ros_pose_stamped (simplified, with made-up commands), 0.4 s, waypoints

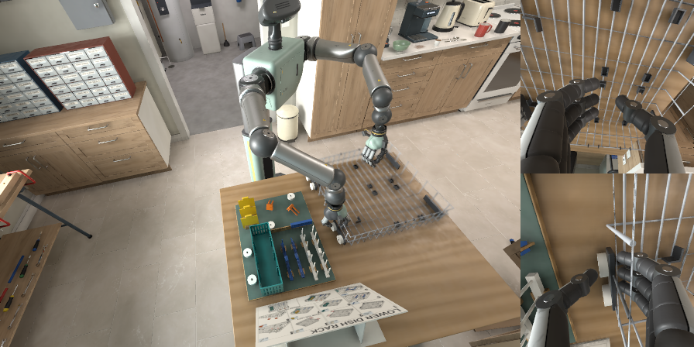R 591 -414 53, 11 10 -99, 67 73 15, 26, tips 0 -22 144, 23 22 146, 0 21 146, -23 21 146. L 632 -73 165, 17 -13 -98, 61 79 0, 21, tips 0 20 145, 23 -19 146, 0 -18 146, -23 -18 147. Base. Camera 678 -986 1014, -43 51 -75, 83 55 -10
right_pose: {position: {x: 0.5906, y: -0.4144, z: 0.0528}, orientation: {x: 0.361, y: 0.930, z: 0.065, w: 0.033}}
right_gripper: {position: 0.0256}
right_thumb: {thumb_x: 0.0000, thumb_y: -0.0219, thumb_z: 0.1441}
right_index: {index_x: 0.0230, index_y: 0.0216, index_z: 0.1464}
right_middle: {middle_x: 0.0000, middle_y: 0.0214, middle_z: 0.1461}
right_ring: {ring_x: -0.0230, ring_y: 0.0214, ring_z: 0.1463}
left_pose: {position: {x: 0.6320, y: -0.0729, z: 0.1646}, orientation: {x: 0.319, y: 0.942, z: -0.034, w: 0.100}}
left_gripper: {position: 0.0210}
left_thumb: {thumb_x: 0.0000, thumb_y: 0.0202, thumb_z: 0.1449}
left_index: {index_x: 0.0230, index_y: -0.0187, index_z: 0.1464}
left_middle: {middle_x: 0.0000, middle_y: -0.0185, middle_z: 0.1464}
left_ring: {ring_x: -0.0230, ring_y: -0.0184, ring_z: 0.1467}
base: {forward: 0.0000, left: 0.0000, turn_left: 0.000}

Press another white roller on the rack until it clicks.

right_pose: {position: {x: 0.5907, y: -0.4122, z: 0.0524}, orientation: {x: 0.361, y: 0.930, z: 0.068, w: 0.030}}
right_gripper: {position: 0.0266}
right_thumb: {thumb_x: 0.0000, thumb_y: -0.0227, thumb_z: 0.1443}
right_index: {index_x: 0.0230, index_y: 0.0215, index_z: 0.1461}
right_middle: {middle_x: 0.0000, middle_y: 0.0213, middle_z: 0.1465}
right_ring: {ring_x: -0.0230, ring_y: 0.0213, ring_z: 0.1468}
left_pose: {position: {x: 0.6330, y: -0.0722, z: 0.1641}, orientation: {x: 0.319, y: 0.942, z: -0.034, w: 0.100}}
left_gripper: {position: 0.0214}
left_thumb: {thumb_x: 0.0000, thumb_y: 0.0201, thumb_z: 0.1453}
left_index: {index_x: 0.0230, index_y: -0.0188, index_z: 0.1463}
left_middle: {middle_x: 0.0000, middle_y: -0.0185, middle_z: 0.1462}
left_ring: {ring_x: -0.0230, ring_y: -0.0183, ring_z: 0.1467}
base: {forward: 0.0001, left: 0.0001, turn_left: 0.000}
